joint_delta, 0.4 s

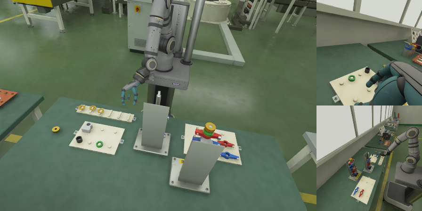R joints 27 14 19 139 46 -30 13, 476 -98 163, 51 17 -84, 42 -90 8, 22, tips 13 16 104, 12 63 106, 5 36 61. Torso joints 537. Base. Camera 1080 92 721, -75 -6 -66, -17 98 10

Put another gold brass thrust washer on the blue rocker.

R519600444475596417526501t500500500i500500500m500500500 B500500500
